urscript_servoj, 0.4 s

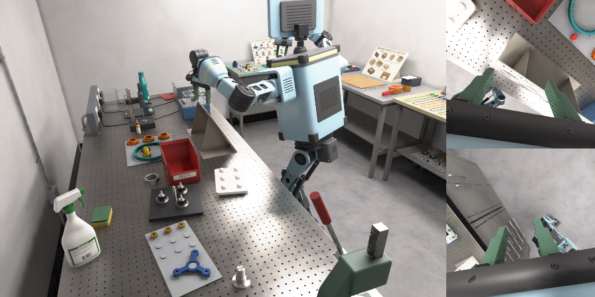R joints 130 54 -78 118 -69 109 112, 365 -249 366, 19 -1 -98, -69 -72 -12, 41. L joints 89 111 -47 112 -73 115 -84, 210 569 313, 1 0 -100, 100 -2 1, 82. Torso joints 494. Base. Camera -1012 1526 833, 67 -59 -46, -68 -73 -5
servoj([2.2761, 0.9452, -1.3533, 2.0527, -1.2032, 1.8940, 1.9565]) # right
rq_move(159) # right
servoj([1.5546, 1.9306, -0.8147, 1.9462, -1.2769, 2.0074, -1.4730]) # left
rq_move(66) # left
set_torso([0.494])
set_base([0.000, 0.000, 0.0000])

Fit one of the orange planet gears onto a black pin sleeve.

servoj([2.2758, 0.9457, -1.3535, 2.0521, -1.2028, 1.8944, 1.9556]) # right
servoj([1.5540, 1.9302, -0.8138, 1.9468, -1.2766, 2.0082, -1.4719]) # left
set_base([0.117, -0.018, -0.0736])
